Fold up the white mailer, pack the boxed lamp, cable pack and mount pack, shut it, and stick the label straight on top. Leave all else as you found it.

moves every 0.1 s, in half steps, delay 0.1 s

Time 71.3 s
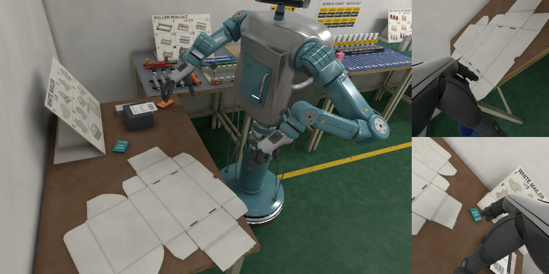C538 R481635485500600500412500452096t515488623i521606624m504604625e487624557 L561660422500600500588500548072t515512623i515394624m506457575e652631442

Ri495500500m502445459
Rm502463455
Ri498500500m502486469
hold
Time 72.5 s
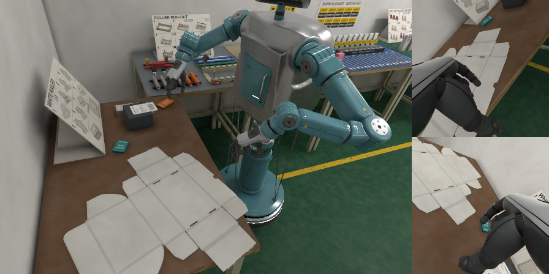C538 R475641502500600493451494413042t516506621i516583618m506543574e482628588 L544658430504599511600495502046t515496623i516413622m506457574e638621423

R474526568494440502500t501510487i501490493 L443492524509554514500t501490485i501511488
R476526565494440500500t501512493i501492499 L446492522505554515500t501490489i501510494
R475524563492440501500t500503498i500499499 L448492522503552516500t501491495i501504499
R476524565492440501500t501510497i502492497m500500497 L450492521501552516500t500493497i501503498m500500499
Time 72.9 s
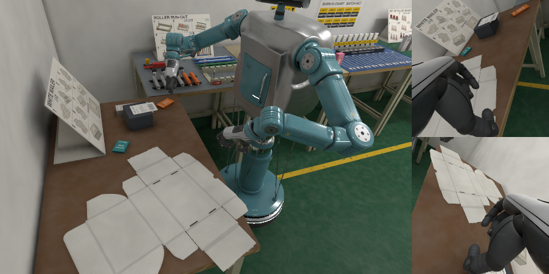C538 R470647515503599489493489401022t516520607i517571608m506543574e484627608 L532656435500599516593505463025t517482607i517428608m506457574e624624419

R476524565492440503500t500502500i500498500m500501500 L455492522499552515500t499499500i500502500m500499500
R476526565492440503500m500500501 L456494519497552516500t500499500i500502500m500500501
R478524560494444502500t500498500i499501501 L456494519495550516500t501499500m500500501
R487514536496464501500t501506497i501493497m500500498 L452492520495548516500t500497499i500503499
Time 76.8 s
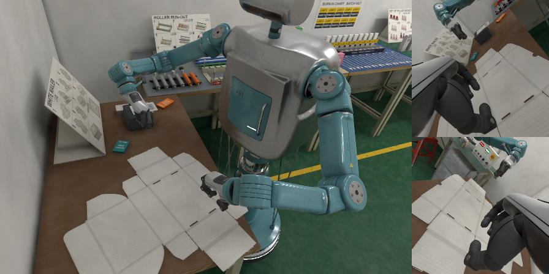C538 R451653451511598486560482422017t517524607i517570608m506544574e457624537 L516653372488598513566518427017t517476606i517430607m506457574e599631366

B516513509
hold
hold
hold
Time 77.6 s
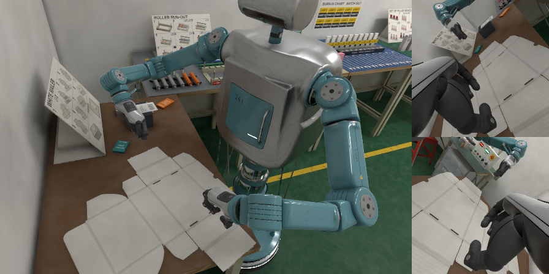C538 R450653438511598486563482424017t517524607i517570608m506544575e454624525 L518653361488598513568518428017t517476606i517430607m506457574e601631357

R488530474 L475530492
R477562448 L449562479
R472578435 L437578474
R472576438 L440576477
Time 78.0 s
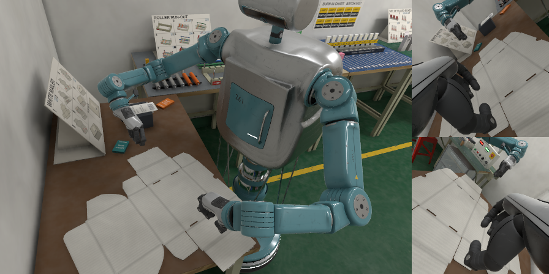C538 R448659433512598486563482424017t517524607i517570608m506544574e454627519 L513659359488598513568518428017t517476606i517430607m506457574e596633358

R478574446 L451576481
R482580457500500503500 L459580483
R487586473 L472584489
R495584488 L488582495
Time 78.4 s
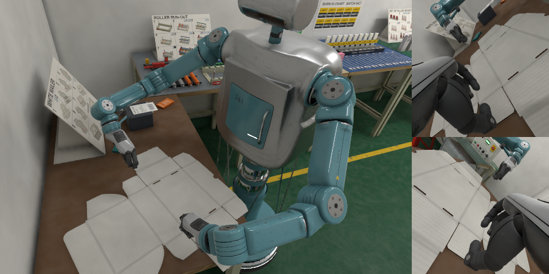C538 R443675421512598486563482424017t517524607i517570608m506544574e457631504 L502676355488598514567518428017t517476606i517430607m506457574e583635362

R500554497 L498552499
L500520500
hold
hold
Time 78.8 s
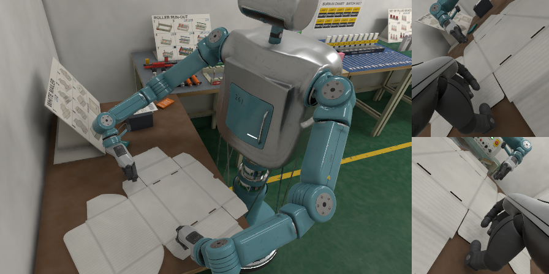C538 R442687420511598486563482424017t517524607i517570608m506544575e459634499 L501687354488598513567518428017t517476606i517430607m506457574e580637364

hold
R500516497 L500514500
R501528496 L500528500
R503526497 L500528500
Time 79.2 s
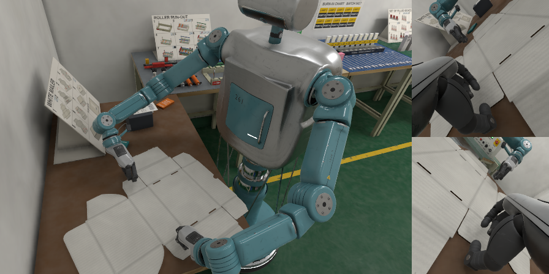C538 R442688420511598486563483424017t517524607i517570608m506544574e459634499 L501688354488598513568518428017t517476606i517430607m506457574e579637365

R501516498 L500518500
R502510501
hold
Rt500499501 Lt500501501
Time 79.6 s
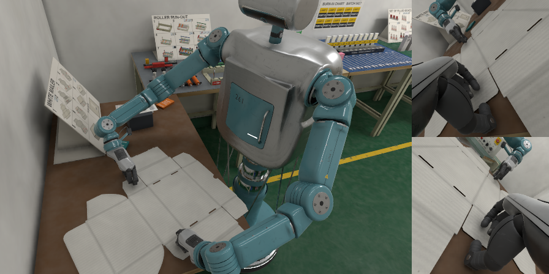C538 R443691419510598486563483424017t517525606i517570608m506544575e460635497 L501691354488598512568517428017t517475605i517430607m506457574e578637366

Lt500501502
hold
R501508498 L499506502
R505504494 L496504505t500501502
R509502492 L492504509
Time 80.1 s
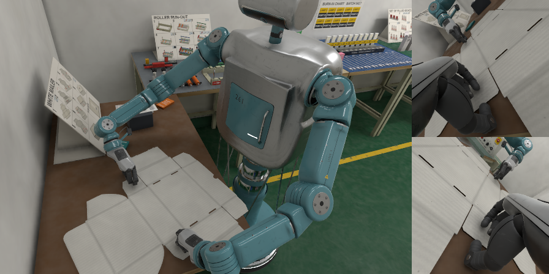C538 R443691419510599487563483424017t517525606i517570608m506544574e460635497 L500691354488599512568517428017t517475606i517430607m506457574e578637365

R511504491t499499502 L491504511
R508504494 L494504510
R505504494
R504502495 L496502507
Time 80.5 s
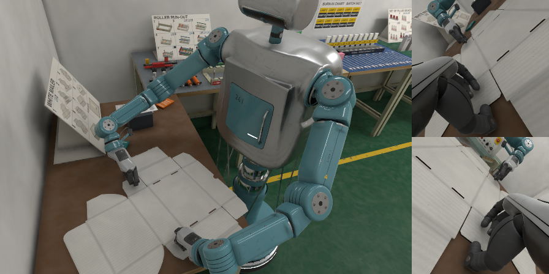C538 R444691418510599487563483424019t517523607i517570608m506544575e461635497 L499691355488599512568517428019t517477607i517430607m506457574e578638366

R504496495t500501500 L496496507
R504488495t500502499 L496486507
R507478495t500503499 L495476506t501497499
R509468492t500504498 L493468508
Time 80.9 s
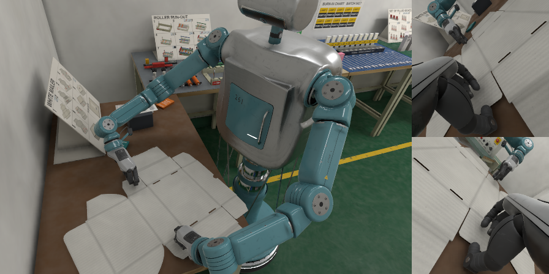C538 R444689418511599487563483424020t517521608i517570608m506544575e460635497 L499689356488599512568517428020t517478609i517430607m506457574e578638366

R512462489t500505498 L489464512t500496498
R516460482 L485462517t500495497
R520462477t500506498e491488498 L480462523t500494497
R525470471 L475470529
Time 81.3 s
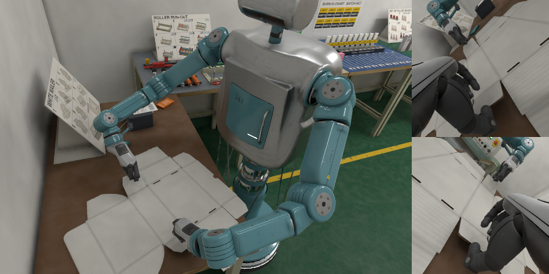C538 R446681416510599487563483424020t517521607i517570608m506544575e459633499 L498681357488599512568517429020t517478607i517430607m506457574e579637365

R530482465t500507498 L470480535t500494498
R533492462 L467492538t500494499
R532506464t500506500 L470504535t500495501
R528516468500502497500t500504502 L472514532
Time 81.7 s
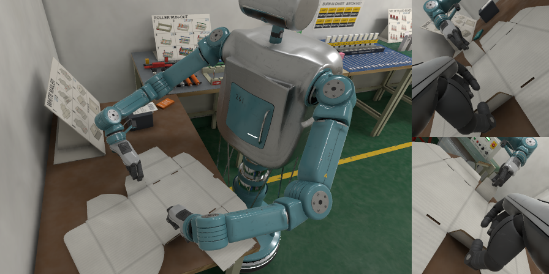C538 R451675410510599486563483424015t517527602i517570608m506544575e458632497 L492675363488598512568517428014t517473602i517430607m506457574e577636365

R526522470500508497500t500500504 L474520530503500500500t500501504
R524524470498516496500t499495506 L474524530504502501500t500505506
R523512464494526495500t499494504 L474520530507504504500t500507505
R521506467491532495500t500496502 L475506531508504507500t500505503
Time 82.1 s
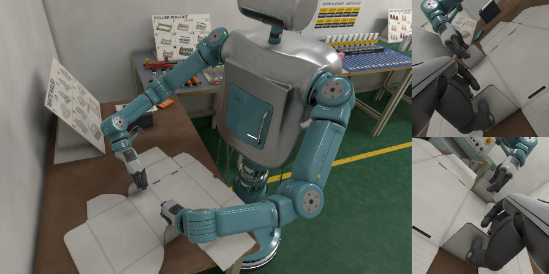C538 R456678403511598484556481419014t517527606i517570608m506544574e461634494 L487678369487598514567519428015t517473606i517430607m506457574e573638368

R521510470491534495500t500497501 L475510531508504507500
R518516470491534495500t500498501 L475516529508504507500t501502501
R517520472491534498500 L478520526508504507500
R515524476491532498500 L482524524506504505500
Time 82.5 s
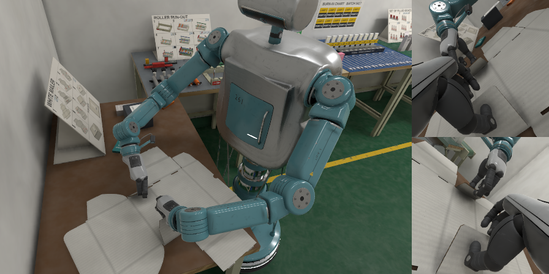C538 R460681397509597476534474409018t517523608i517570608m506544575e464639497 L482681376483597520564526427019t517477608i517430607m506457574e569639371

R514528481491530498500t500500499 L486528519506504505500
R510532485493522499500 L487530515505504504500t500500499
R508532488 L491532511t500499499
R504526493 L493526508
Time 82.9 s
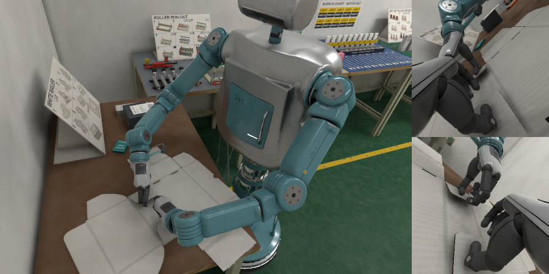C538 R462687393505595470516470406018t516523607i517570608m506544575e470645499 L478686380481595524561531427019t517477607i517430607m506457574e564639375

R503514497t501501500
R504492498500500500500 L497494503500500500500
R504458495 L496458505t500499501
R506430500 L500432506
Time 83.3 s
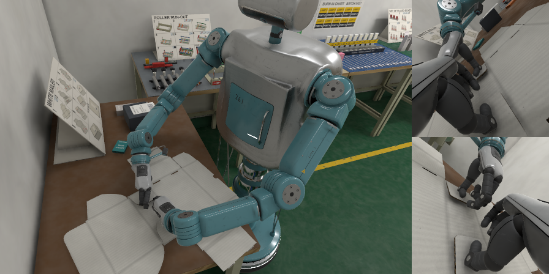C538 R463686392505595470516470406017t517524606i517570608m506544575e471646498 L478686380481595524561531427018t517476607i517430607m506457574e563639376

R511430509 L509430508e524494479
R518450521500498500500 L522448511500500500500
R525464535502492501500 L536462513498500499500
R533476550504484501500 L554474518497498497500
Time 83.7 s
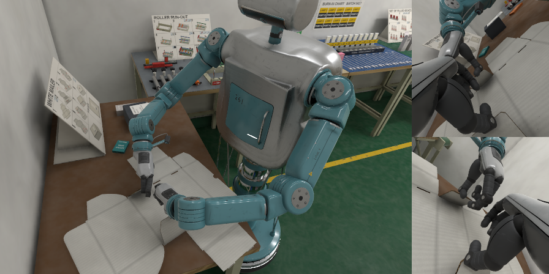C538 R466673395505595470517469406017t517524607i517570608m506544575e468644501 L481673382481595523561530427017t517475607i517430607m506457574e568639372

R538484563504478501500 L568484520497496497500
R536494571506476502500 L579496516498498496500
R526504579506476502500 L581506510497498495500
R518512582507474501500 L583514506497498495500
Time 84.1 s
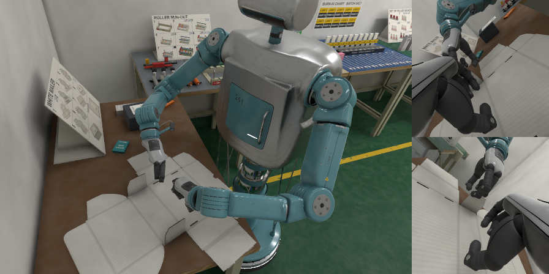C538 R473670409507596474531473409017t517524607i517570608m506544575e465642511 L496671386482596520563527427017t517475607i517430607m506457574e583643370

R514518587507472501500 L585518503497496495500
R511520587509472502500 L587520501497496495500
R510520589509472502500 L588520503494498495500
R510520589507472501500 L587518501494498495500
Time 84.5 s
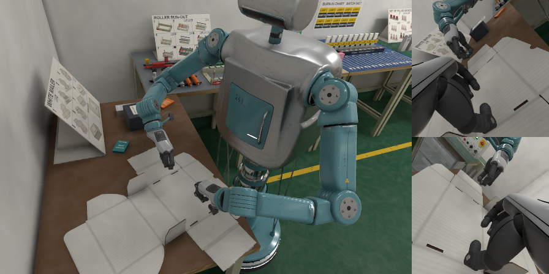C538 R476674427510598481549478416017t517524607i517570608m506544575e464638524 L514674386485598516566522428017t517475607i517430607m506457574e601645369

R512520590507474501500 L585520503497498495500
R513524586506480502500 L580522503498498496500
R515528577 L574526506
R517538565 L565536511
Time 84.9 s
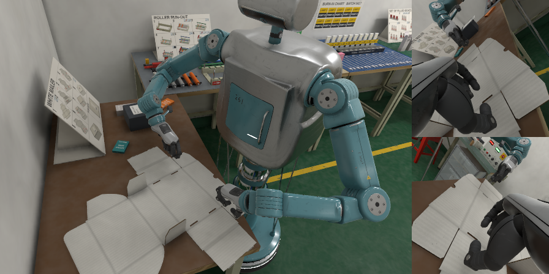C538 R479678446511598486562482424017t517524607i517570608m506544575e464633537 L531679387488598513568518429017t517475607i517430607m506457574e619641370

R522550554 L555550516
R521544537 L538544515
R511524518 L517524507
hold
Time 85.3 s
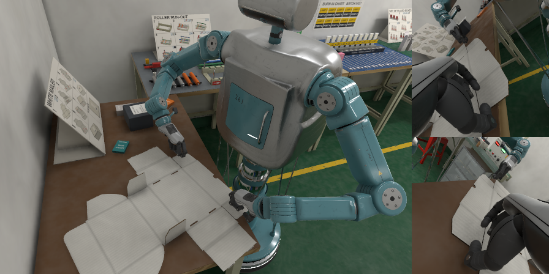C538 R483687455511598486562482424017t517524607i517570608m506544575e467630547 L541687390488598513568518429017t517475607i517430607m506457574e631638373

hold
hold
R500510500 L500510503
R502520501 L499520504
